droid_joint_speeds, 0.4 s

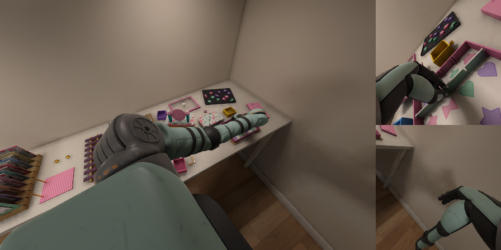R joints 46 65 -40 140 83 -113 110, 398 -200 236, 0 0 -100, 100 0 0, 81, tips 13 -10 103, 18 89 104, 3 90 105. L joints 48 11 -3 43 6 -105 125, 588 337 25, 1 9 -100, -14 -99 -9, 1, tips 13 -32 104, 19 -46 105, 4 -46 105. Torso joints 310. Base. Head 55 47. Camera 71 64 636, 34 56 -75, 82 -57 -5

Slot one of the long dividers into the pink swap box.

[0.00, 0.00, 0.00, 0.00, 0.00, 0.00, 0.00, 0.00, 0.000, 0.000, 0.000, 0.000, 0.000, 0.000, 0.000, 0.000, 0.000, 0.00, 0.00, 0.00, 0.00, 0.00, 0.00, 0.00, 0.84, 0.000, 0.013, 0.000, 0.000, -0.017, 0.000, 0.000, -0.017, 0.000, 0.000, 0.000, 0.000, 0.000, 0.00, 0.00]
